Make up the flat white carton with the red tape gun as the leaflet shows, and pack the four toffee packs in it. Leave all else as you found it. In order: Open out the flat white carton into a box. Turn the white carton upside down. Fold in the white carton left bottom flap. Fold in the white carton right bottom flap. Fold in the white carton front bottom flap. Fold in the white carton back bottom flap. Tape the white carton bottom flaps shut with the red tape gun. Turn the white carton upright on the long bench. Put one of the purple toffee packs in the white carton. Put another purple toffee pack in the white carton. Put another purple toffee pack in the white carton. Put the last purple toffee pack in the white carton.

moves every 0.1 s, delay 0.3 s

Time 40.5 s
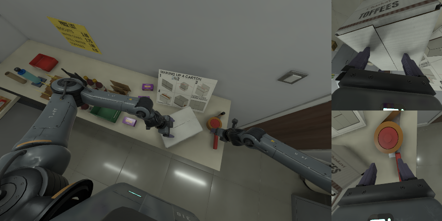C569 R590695285501595532596507475060e625579218 L510674285547588498504500600090e406593302

hold
hold
hold
hold
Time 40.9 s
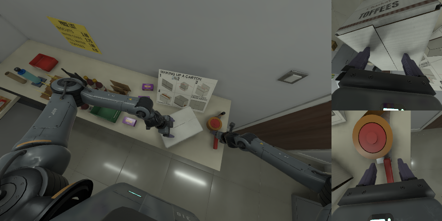C569 R597709285508594533597500476060e622587220 L510674285547588498504500600090e406593302

R500514499500500500486
R500527499
R499529499
R500524500
R500515499
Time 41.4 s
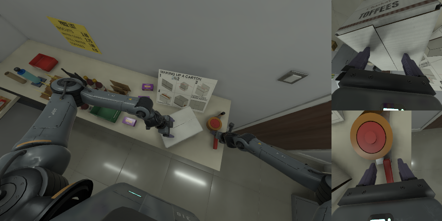C569 R597713285508594533597500476060e621589220 L510674285547588498504500600090e406593302

R500505499500500499460
R500500499500500499460
R500500499500500500468
hold
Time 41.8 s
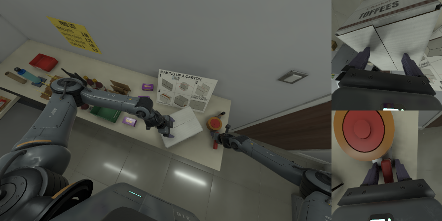C569 R597722285508594533597500476039e617596223 L510674285547588498504500600090e406593302

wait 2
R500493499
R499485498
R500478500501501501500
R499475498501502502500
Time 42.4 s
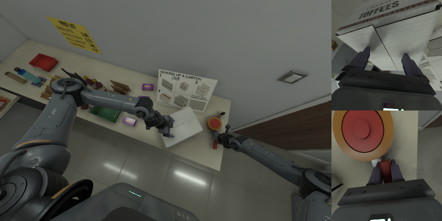C569 R597722285508594533597500476026e617596223 L510674285547588498504500600090e406593302

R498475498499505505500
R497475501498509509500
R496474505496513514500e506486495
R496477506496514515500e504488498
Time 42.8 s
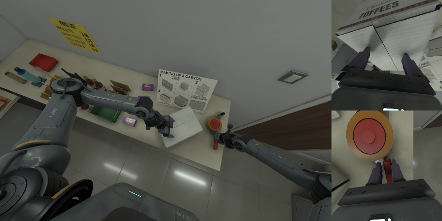C569 R597713284508594533597501475028e621591220 L510674285547588498504500600090e406593302

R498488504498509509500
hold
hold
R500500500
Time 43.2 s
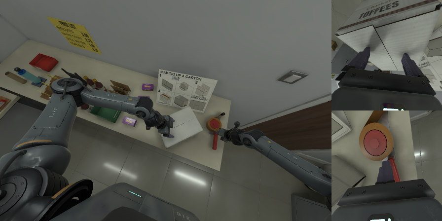C569 R595703286496596529589516458000e624585217 L510674285547588498505500600090e406593302

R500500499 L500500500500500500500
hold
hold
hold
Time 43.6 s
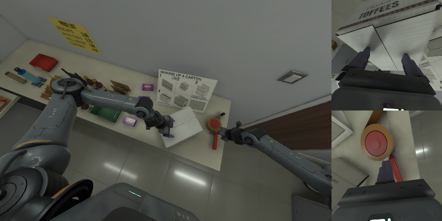C569 R595702286494596528588518456000e624585217 L510674285547588498505500600090e406593302

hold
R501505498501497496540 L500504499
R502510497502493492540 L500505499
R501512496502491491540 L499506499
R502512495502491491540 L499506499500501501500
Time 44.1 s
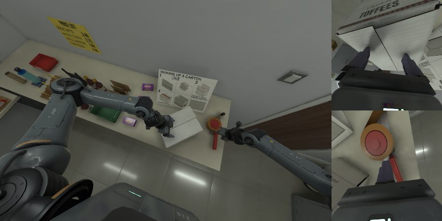C569 R595702286494596528588518456000e624584216 L510673285547588498504500600090e406593302

R502512496502492490540 L499506499
R501511496501492491540 L499506499
R500506497501495495537
hold
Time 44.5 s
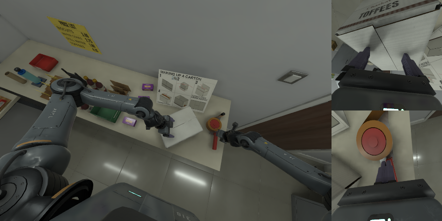C569 R596707284503595531594508467009e623587218 L510674285547588498504500600090e406593302

hold
L499506499500501501500
R500503499500500500486
R501514499500499500500
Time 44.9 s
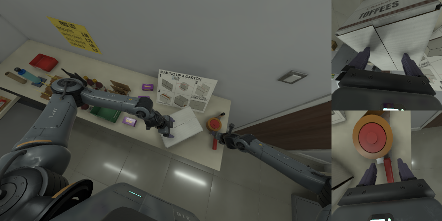C569 R596710283509594533597500474060e622588219 L510674285547588498505500600090e406593302

R501525499500498499500
R500528498
R500524499500500500460
R500514499500500500460
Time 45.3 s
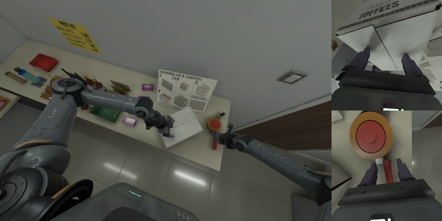C569 R596714283508594533597500475048e621590220 L510674285547588498505500600090e406593302

R500505500500500500468
R500502499
hold
hold
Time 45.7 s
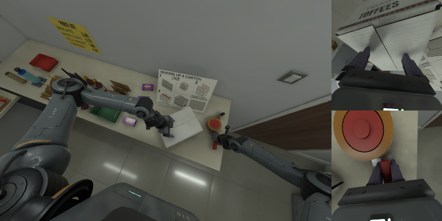C569 R596722283509594533597500476026e618596222 L510674285547588498505500600090e406593302

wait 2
R500495498
R499487497
R499478499501501501500e508484496
R499473500501502502500e510482493
R499472500500505505500
R498473501499509509500
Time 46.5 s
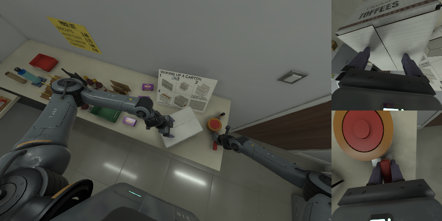C569 R596720282509594532597499476026e619594221 L510674285547588498505500600090e406593302

R496473506498513513500
R495472509497517517500
R494473511496519520500
R496473512497520520500
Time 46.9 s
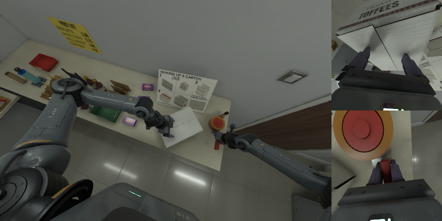C569 R595708282504595530595507468026e623587218 L510674285547588498505500600090e406593302

R495472512497521520500
R495473512496521520500
R494473513497520521500
R494473513497520520500
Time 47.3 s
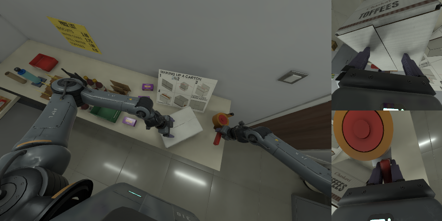C569 R593696287484595525577528442026e625583215 L510674285547588498505500600090e406593302

R493473513496521520500
R492473515496521520500e502500493
R493474515497521520500e503500492
R493474515497521520500
